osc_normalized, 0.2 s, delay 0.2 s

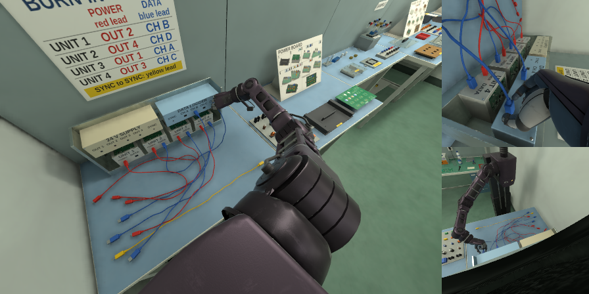R 533 -452 1034, 73 -15 -67, 21 98 0, 15, tips 13 20 104, 13 59 106, 5 36 60, -8 34 52, -19 33 47. Base. Head -45 55. Camera 102 -55 1525, 40 -40 -82, -71 -71 0

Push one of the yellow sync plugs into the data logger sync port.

[-0.177, 0.029, 0.000, 0.000, 0.000, -0.190, 0.62, 0.000, 0.000, 0.000, 0.000, 0.000, 0.000, 0.000, 0.003, 0.006, 0.000, 0.003, 0.007, -0.001, 0.000, 0.007, 0.000, 0.000, 0.000, 0.000, 0.000]
